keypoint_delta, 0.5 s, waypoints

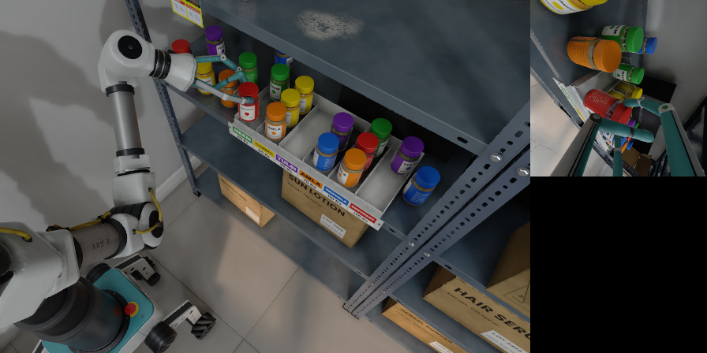R -57 653 659, 79 56 22, 59 -80 -10, 65, tips 0 54 154, 16 9 200, -40 21 200. Base. Camera 1573, 0 85 52, 100 0 0

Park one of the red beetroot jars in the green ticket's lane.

R509536540519488469497511456t500500500i487501497m513496498 B500500500
